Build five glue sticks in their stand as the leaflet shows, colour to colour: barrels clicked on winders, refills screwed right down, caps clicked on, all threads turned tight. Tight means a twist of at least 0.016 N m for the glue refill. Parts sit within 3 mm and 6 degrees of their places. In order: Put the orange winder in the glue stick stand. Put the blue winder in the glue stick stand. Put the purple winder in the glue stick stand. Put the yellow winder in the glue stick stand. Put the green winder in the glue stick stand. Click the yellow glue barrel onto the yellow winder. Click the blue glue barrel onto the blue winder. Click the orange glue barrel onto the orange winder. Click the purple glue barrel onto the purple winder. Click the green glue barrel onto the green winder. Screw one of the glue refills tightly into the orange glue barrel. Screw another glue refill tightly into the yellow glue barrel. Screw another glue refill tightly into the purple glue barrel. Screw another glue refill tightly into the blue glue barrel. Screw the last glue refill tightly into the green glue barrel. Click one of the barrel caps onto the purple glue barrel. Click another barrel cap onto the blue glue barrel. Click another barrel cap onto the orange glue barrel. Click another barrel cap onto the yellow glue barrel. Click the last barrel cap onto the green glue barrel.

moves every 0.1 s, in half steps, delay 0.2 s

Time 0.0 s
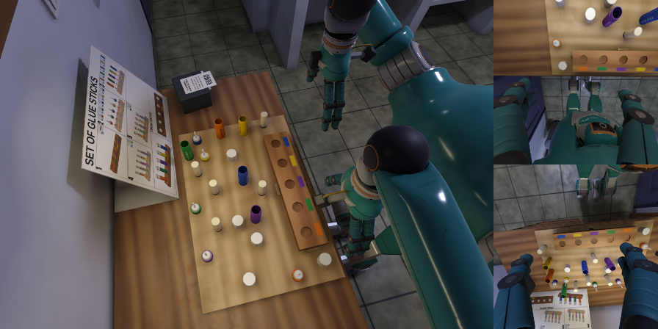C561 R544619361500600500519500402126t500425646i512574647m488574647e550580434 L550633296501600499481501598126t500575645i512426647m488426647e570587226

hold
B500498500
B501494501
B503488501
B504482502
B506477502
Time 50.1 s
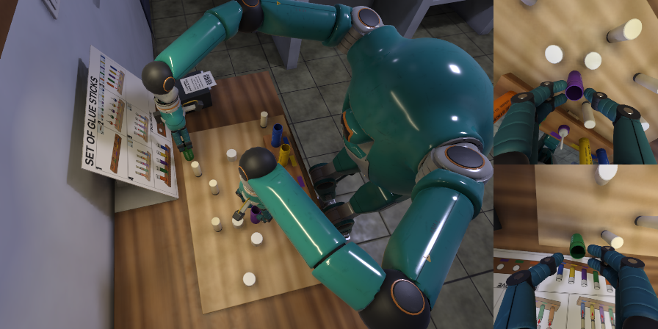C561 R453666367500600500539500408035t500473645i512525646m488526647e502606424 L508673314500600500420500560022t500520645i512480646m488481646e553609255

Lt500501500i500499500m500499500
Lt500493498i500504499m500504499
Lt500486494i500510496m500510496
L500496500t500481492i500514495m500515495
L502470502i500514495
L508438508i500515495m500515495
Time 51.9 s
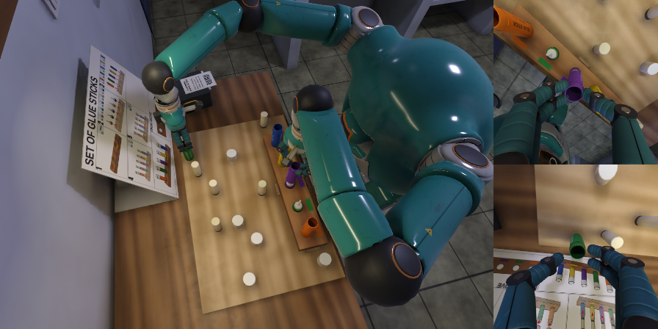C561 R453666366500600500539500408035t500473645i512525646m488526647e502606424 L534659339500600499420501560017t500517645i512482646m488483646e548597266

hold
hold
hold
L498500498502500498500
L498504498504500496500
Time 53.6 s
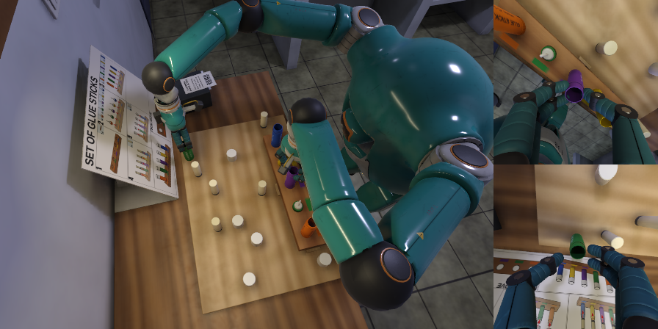C561 R453666367500600500539500408035t500473645i512525646m488526647e502606424 L533665339502600501420501561017t500517645i512482645m488484646e547602264

R500502500t500504500i500497500m500496500 Lt500486495i500510497m500510497
R500512498t500505500i500496500m500495500 Lt500495498i500503499m500504499
R500522496 L500498500t500501500i500499500m500499500
R500524498t500505500i500496501m500495500 Lt500502500i500498500m500498500
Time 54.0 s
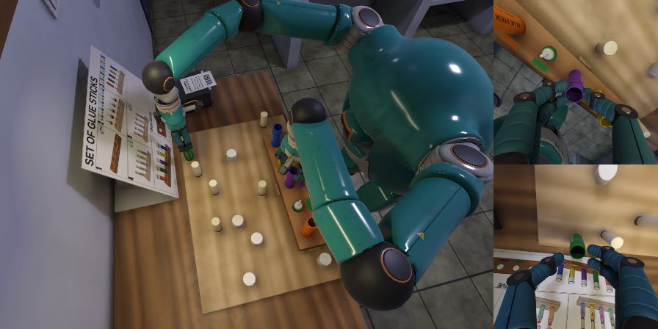C561 R453667366500600500539500408031t500476645i512523646m488524647e502607424 L533665339502600501420501561018t500518645i512482646m488483646e547602264

R500522500t500505500i500496500m500495500 Lt500503500i500497500m500497500
Rt500505500i500496500m500495500 Lt500503500i500497500m500497500
Rt500505500i500495500m500495500 Lt500503500i500497500m500497500
Rt500503499i500497499m500498499 Lt500503500i500499500m500497500
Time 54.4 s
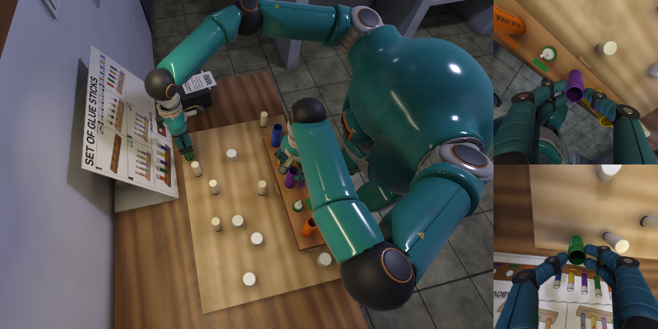C561 R453671366500600500539500408021t500481646i512520647m488519647e501609424 L533664339502600501420501561024t500521645i512479646m488480646e547601264

R500502500t500510496i500492497m500492497 Li500499500m500497500
Rt500517492i500487495m500487495 Lt500502500i500499500
Rt500519492i500486495m500486495
Rt500519492i500485495m500486495 L500494500
L496468498
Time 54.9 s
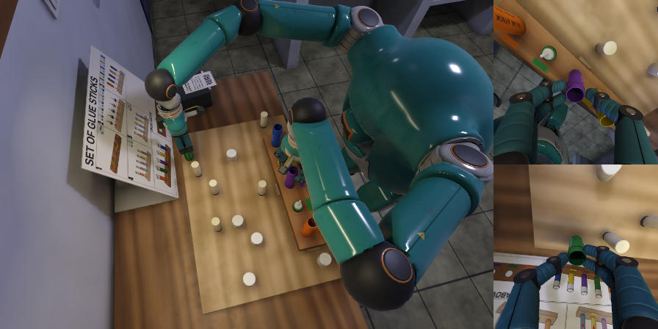C561 R453672366500600500539500408019t500482645i512519646m488517646e501609424 L533664339502600501420501561029t500524645i512478646m488477646e547601264

R500496500t500518492 L486446491
R504468498 L449466468
R510438494 L412500448498500500500e509512484
R529416481 L393522434e505522484
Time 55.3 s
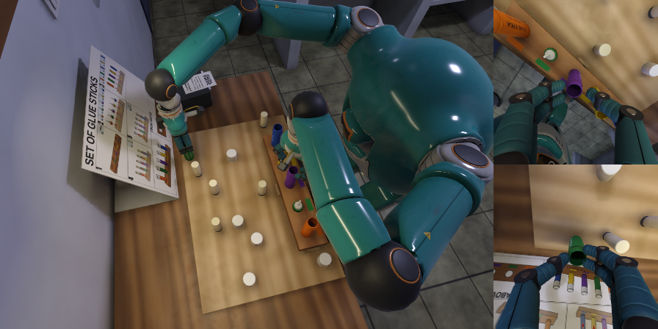C561 R453671366500600500539500408018t500483645i512518646m488517646e501609424 L532658338502600501420501560031t500525645i512477646m488477646e549599264

R555410470e516444499 L391530432498500502500e498528492
R582426457e518446499 L391532434e488528498
R598452448e516458495 L391532436498500504500e482526505
R606476444e512470488 L393532436e481526513
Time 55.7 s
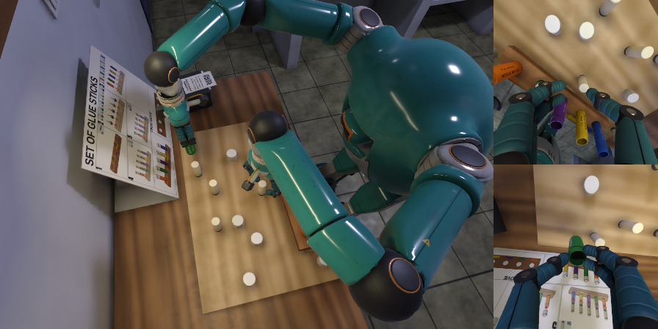C561 R459655362500600500539500408018t500483645i512518646m488517646e503600424 L510661325502600501420501560031t500525645i512477646m488477646e549603261

R610484440e513472479 L401532440
R610488440 L424528455
R610490442 L449524470
R612488441 L473512485
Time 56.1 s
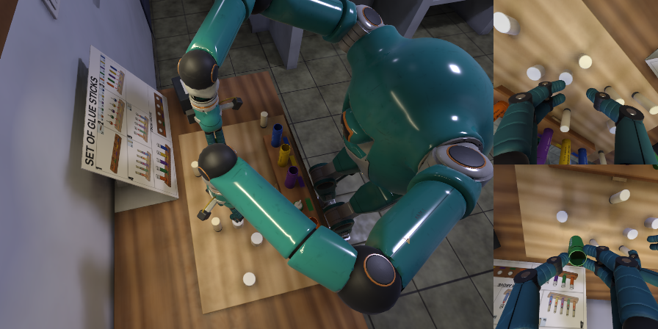C561 R485647348500600500539500408018t500483645i512518646m488517646e507590419 L485668311502600501420501560031t500525645i512477646m488477646e544610265

R610490442e522476449
R610490440e528474443
R610490440e532476439 L500502502498500502500
R610494440 L500502500
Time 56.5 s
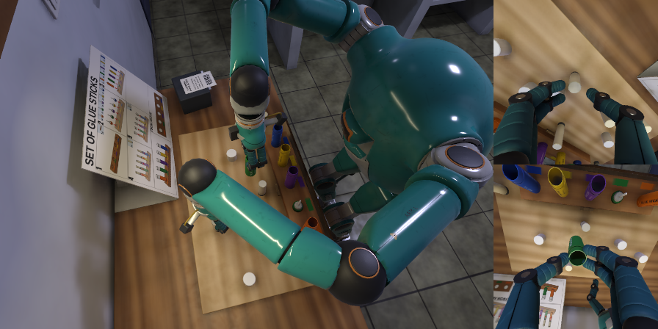C561 R509645335500600500538500408018t500483645i512518646m488517646e512585409 L480671308501600500420501560031t500525645i512477646m488477646e543611266

R604506444
R578542459500500498500
R547576476e505526464
R520578489e495528480
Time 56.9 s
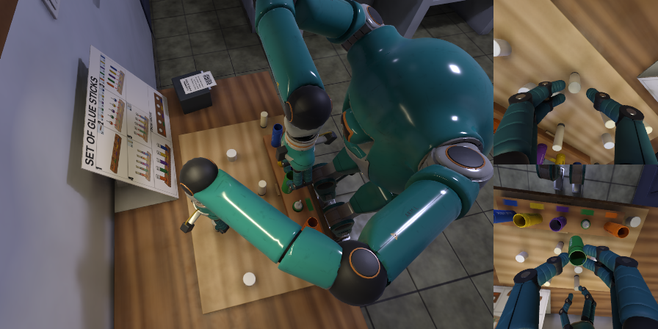C561 R530645323499600500538500408018t500483645i512518646m488517646e518583398 L481671308500600500420500560031t500525645i512477646m488477646e543611266

R504556498e492522492
R500530500
R500510500
hold
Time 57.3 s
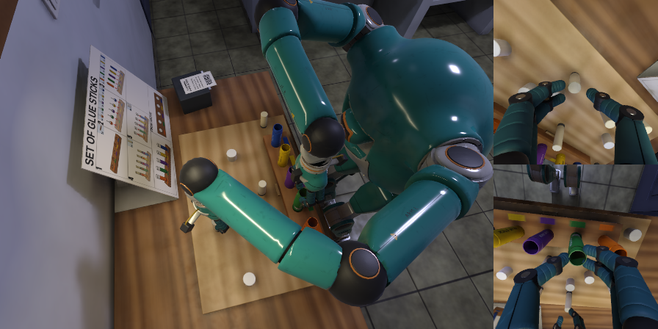C561 R536659320500600500538500408018t500483645i512518646m488517646e518588392 L480671308500600500420500560031t500525645i512477646m488477646e543611266

hold
hold
R500502504498500500500
R502506506496500500500
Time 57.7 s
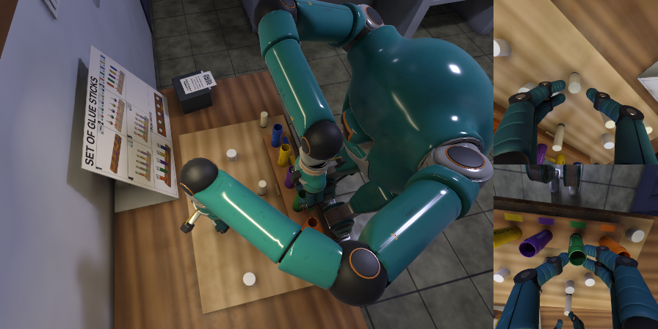C561 R536661320500600500538500408018t500483645i512518646m488517646e517589392 L481671308500600500420500560031t500525645i512477646m488477646e543611266

R502512504496500500500
R500518500
R500526500
R500530500
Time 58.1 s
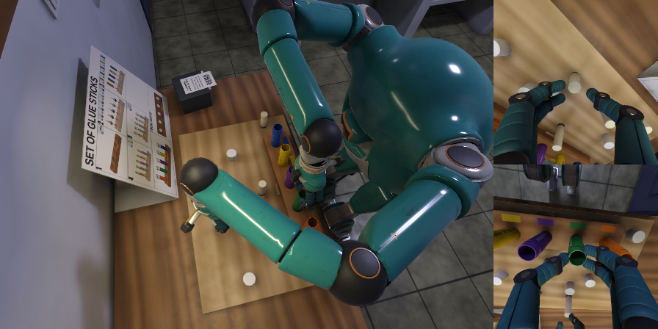C561 R537663321500600498538498408018t500483645i512518646m488517646e516589393 L481671308500600500420500560031t500525645i512477646m488477646e543611266

R500530502 L500500500
R500524502
R500512502
R500500502
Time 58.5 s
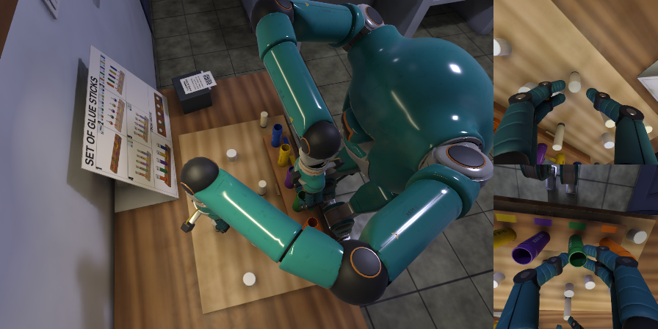C561 R537665320500600496538497408017t500483644i512518646m488517646e516591393 L481671308500600500420500560031t500525645i512477646m488477646e543611266

R500500502
hold
R500502500
hold
Rt500514495i500489497m500489497 L500502500t500497500i500503500m500504500
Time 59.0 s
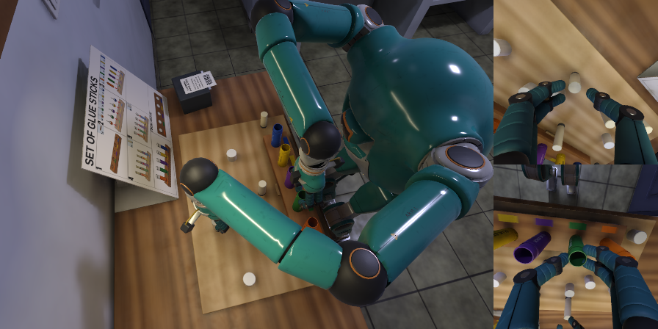C561 R537664320500600497538498408017t500483644i512518646m488517646e516591393 L481671308500600500420500560031t500525645i512477646m488477646e543611266

Rt500505498i500496499m500496499 L500510502t500496500
R500500500t500499500i500501500m500501500 L500520502i500504500m500504500
Rt500498500i500502500m500502500 L500524500t500496500i500503500m500504500
Rt500497500i500503500m500503500 L498520500t500496500i500503500m500504500
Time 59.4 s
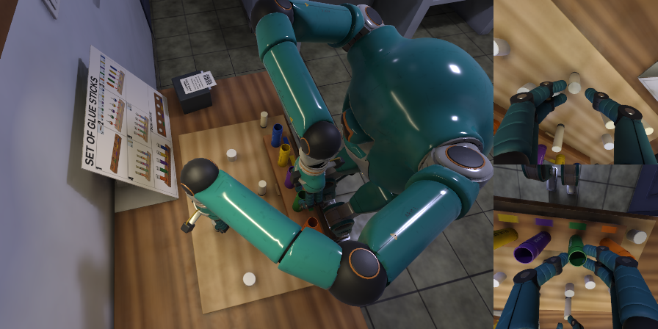C561 R537664320500600497538498408019t500482645i512519646m488517646e516591393 L481672308500600500420500560025t500522645i512479646m488480646e543612266

Rt500497500i500504500m500504500 Lt500496500i500503500m500504500
L500504500t500496500i500503500m500504500
Rt500498500i500502500m500503500 Lt500496500i500503500m500504500
Rt500498500m500502500 Lt500501500i500504500m500499500
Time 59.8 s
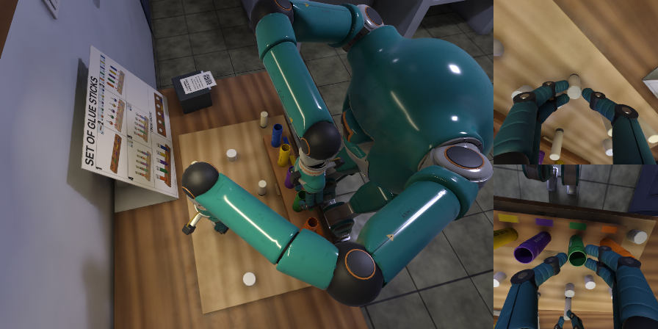C561 R537664320500600498539498408027t500478645i512523646m488521646e516591393 L480675308500600500420500560017t500517645i512482646m488484646e542614266

Rt500498500 Lt500496498i500503499m500503498
Rt500498500m500501500 Lt500490496i500506498m500508497
R498494500m500501500
R498470502e506482506 Lm500507498
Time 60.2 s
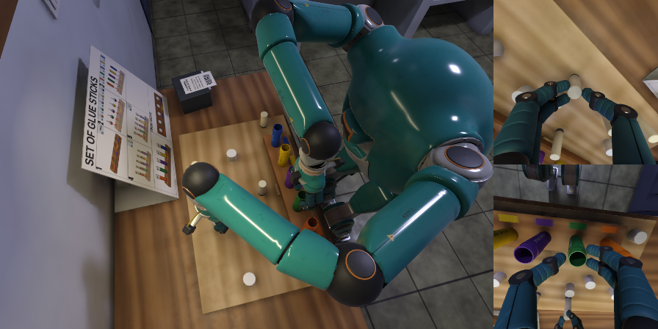C561 R537664320500600498539498408030t500476645i512523646m488523646e516591393 L481676308500600500420500560016t500517645i512484646m488485646e543614266

R490450504e507474514 Li500507498m500507498
R455462518e491486532 Lt500491497
R413486534e474506547 Lt500490496m500508497
R394508540e466522551 Li500508497
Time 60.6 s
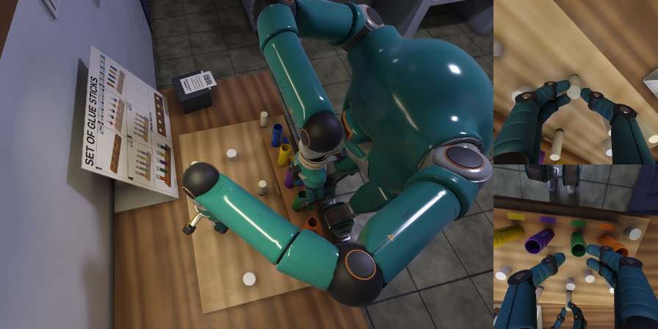C561 R535657321500600497539498408031t500475645i512523646m488524646e517588394 L481676308500600500420500560014t500516645i512484646m488485646e542614266

R390518543e468526549
R390522543502500500500e474526541 Lt500489496m500509497
R392522542e477526537 Li500509497
R390522543
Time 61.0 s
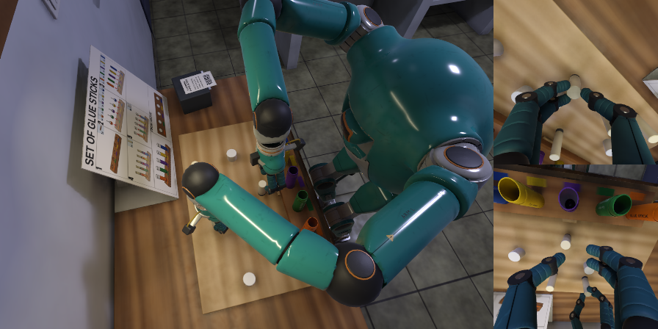C561 R511659330501600498538498408031t500475645i512523646m488524646e510591405 L480676308500600500420500560013t500515645i512484646m488485646e542614266

R390522543502500502500 L502496500500498500500
R392522540 L510474500500484500500t500488495
R392522540e488528512 L522450499502466500500m500510497
R396522540e492524506 L550436496502446500500
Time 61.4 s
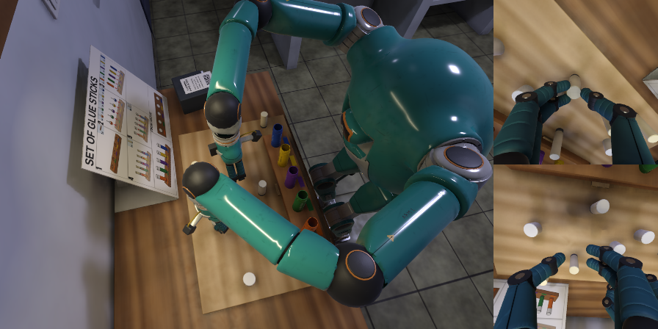C561 R487663340501600499539499408031t500475645i512523646m488524646e506598413 L481675308500600500419500559013t500515645i512484646m488485646e543614266

R405522536 L578432493500432500500i500510496
R427522527 L596436492500426500500t500487494i500511496e560454456
R453518518502500502500 L604448492502424498500m500510496e568456455
R476510509 L608454492502424498500m500508497
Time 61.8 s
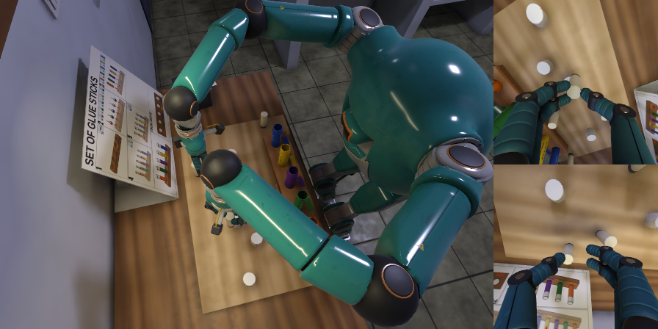C561 R466668349501600499538499408031t500475645i512523646m488524646e503604414 L494661307499600500402499519013t500515645i512484646m488487646e550606260

L608456492502422498500
L610456492502422498500
L610458492502424498500
L606466492502424498500
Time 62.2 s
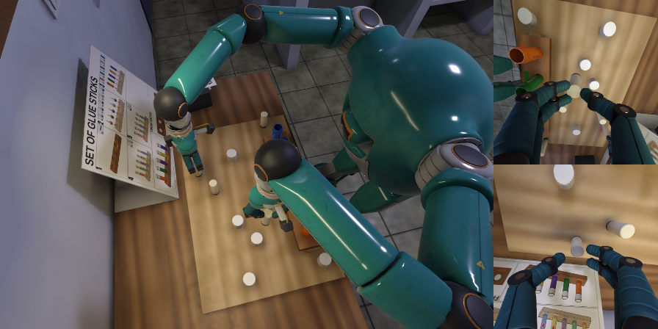C561 R461670350500600500539500408031t500475645i512524646m488524646e503607413 L520649304499600500410499456012t500515644i512484646m488487646e570597248

L596476494502426496500
L570496495502440496500
L542512496502456498500
L520514497500476498500
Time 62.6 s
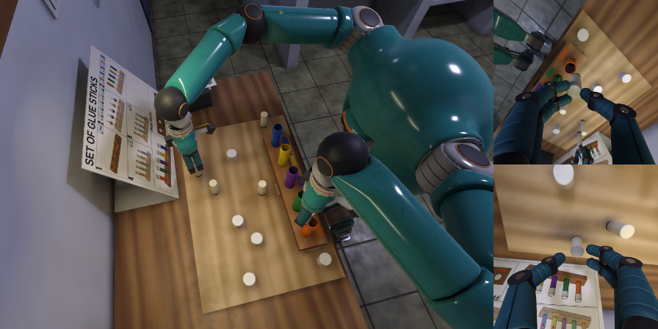C561 R461670350500600500539500408031t500475645i512523646m488524646e503607413 L538644302499600500441499419012t500515644i512484646m488487646e582595243

hold
hold
hold
hold
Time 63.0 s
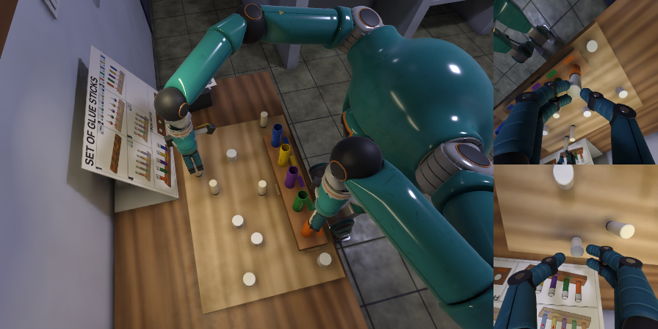C561 R461670350500600500539500408031t500475645i512523646m488524646e503607413 L542646302500600500454500411012t500515644i512484646m488487646e587595242

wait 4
L500502502
L498502504
L498502502
L500502500
L500506500
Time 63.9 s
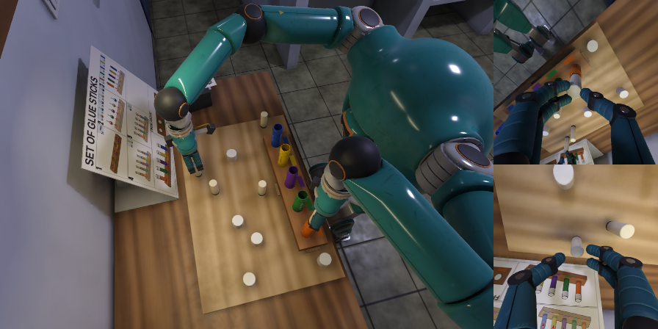C561 R461670350500600500539500408031t500475645i512523646m488524646e503607413 L542646302500600500454500411012t500515644i512484646m488487646e586595242

L500506500
L500504500
hold
hold
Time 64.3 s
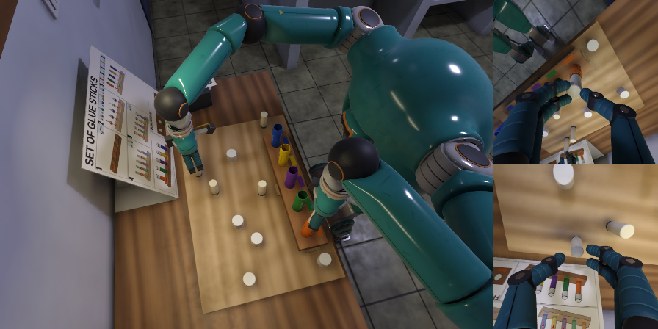C561 R461670350500600500539500408031t500475645i512523646m488524646e503607413 L542647302500600500454500411012t500515644i512484646m488487646e586596242

hold
R500510502t500504500i500496500m500495500
R502520502
R502524500i500496500
R500520500t500504500i500495500m500495500 Lt500488495i500512495
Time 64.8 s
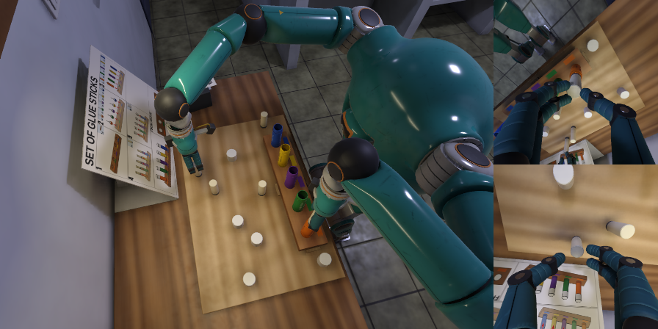C561 R461671350500600500539500408030t500476645i512523646m488523646e503607413 L542648302500600500454500411012t500515644i512484646m488487646e586596242

Rt500504500m500495500
Ri500496500
R500500500t500504500i500495500m500495500
Rt500499500m500495500
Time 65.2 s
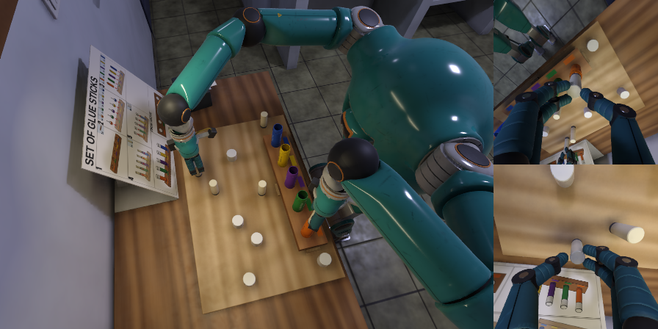C561 R462675351500600500539500408019t500481645i512518646m488517647e502609413 L542648302500600500454500411012t500515645i512484646m488487646e586596242

Rt500501500i500499500m500499500
Rt500506498i500496498m500496498
R500496500500496500500t500513495i500493497m500493497
R506472500500480500500t500516494i500490496m500490496
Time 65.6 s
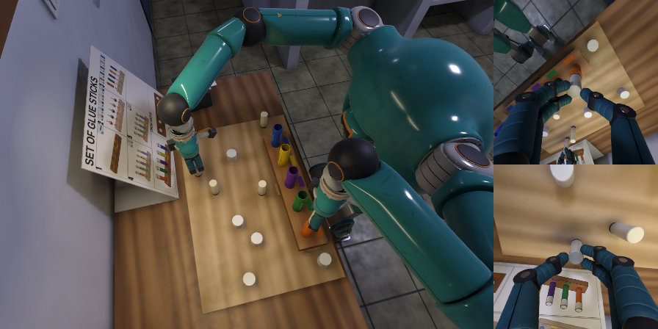C561 R462674350500600500539500408017t500481646i512515647m488514647e502609413 L542648302500600500454500411012t500515645i512484646m488487646e586596242

R520444501498460500500t500514494m500490496
R552432504498436500500t500514495i500489496m500488496e505456536
R584432509500418502500e508446548
R604440510500410502500e508454550 Le504494502
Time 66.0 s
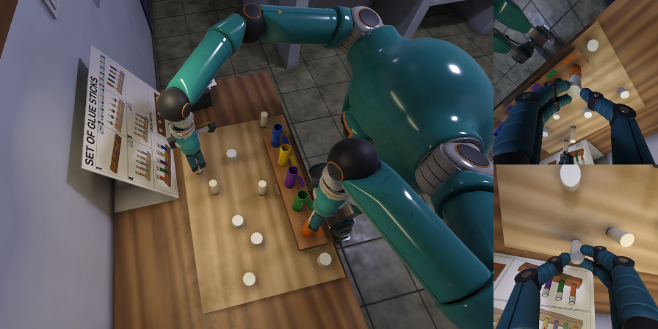C561 R465667351500600500558499418013t500484645i512515646m488514646e503604417 L542648302500600500454500411012t500515645i512484646m488487646e586595242

R611452512500410500500e508466544
R613456511500408498500e507474536
R615458511502408498500e509474526
R617458511502408500500
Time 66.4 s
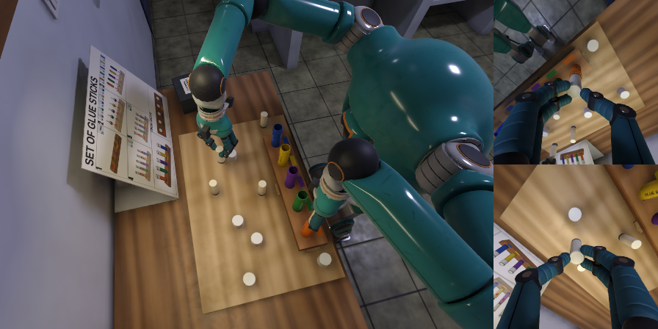C561 R485656352499600500593501464013t500484645i512515646m488514647e504596425 L542648302500600500454500411012t500515645i512484646m488487646e586595242

R614458509500408500500
R610466510500408498500
R602476510500412498500e506488494
R576496507500428498500e502496494
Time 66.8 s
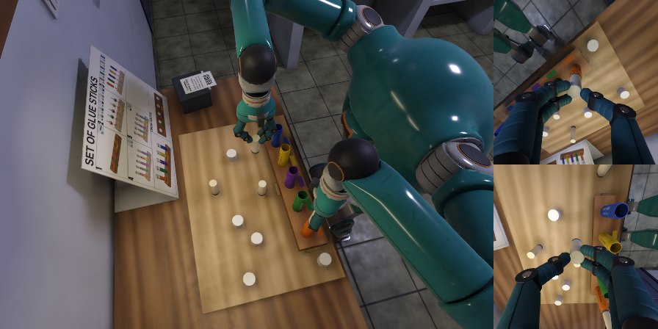C561 R513645355499600500591501541013t500484645i512515646m488514647e506591430 L542648302500600500454500411012t500515645i512484646m488487646e587594242

R548512504500448500500e498506490
R522514501502472498500
R506506500
hold
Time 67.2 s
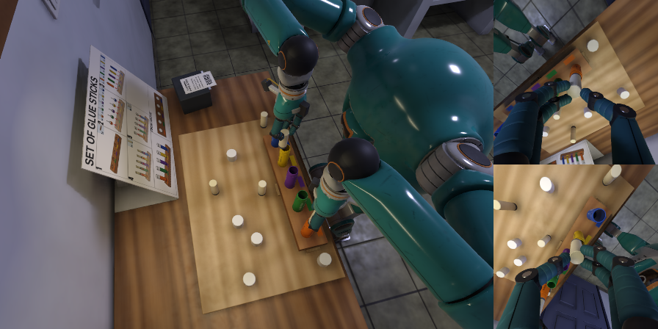C561 R527645356499600500563501577013t500484645i512515646m488514647e507591429 L542648302500600500454500411012t500515645i512484646m488487646e587595242

hold
hold
hold
hold
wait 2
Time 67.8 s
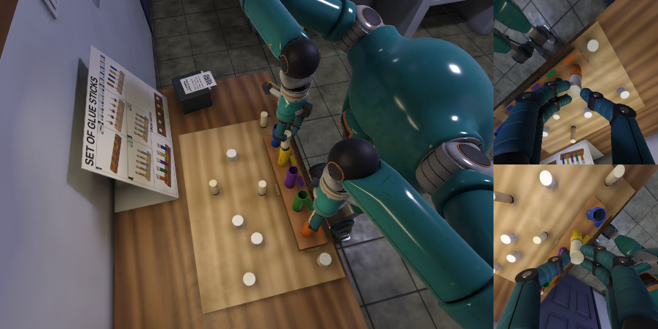C561 R527646356500600501561499580013t500484645i512515646m488514647e506592428 L542648302500600500454500411012t500515645i512484646m488487646e587594242

R504502500
R506502500
R504502498
R502504498
R500506500
R500506502
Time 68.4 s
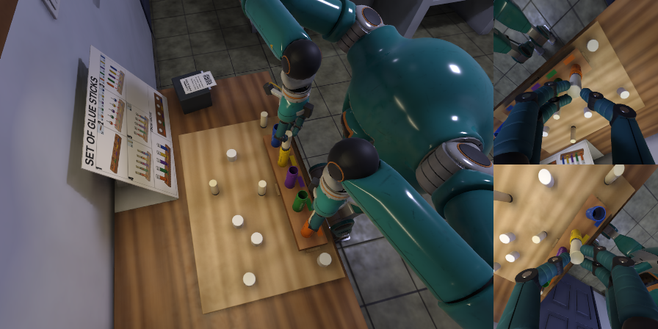C561 R528646356500600501561499580013t500484645i512515646m488514647e506592428 L542648302500600500454500411012t500515645i512484646m488487646e586594242

R500504500
R500502500
hold
hold
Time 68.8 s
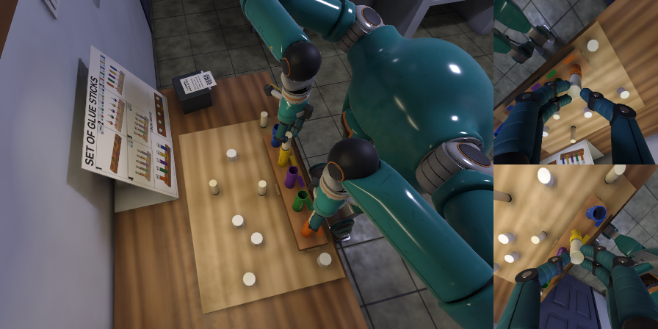C561 R528647356500600501561499580013t500484645i512515646m488514647e506592428 L542648302500600500454500411012t500515645i512484646m488487646e586594242

R500514500 L498516498504500496500
R500530500 L496532496508500494500
R500542500 L496542496
R500542500 L500542496
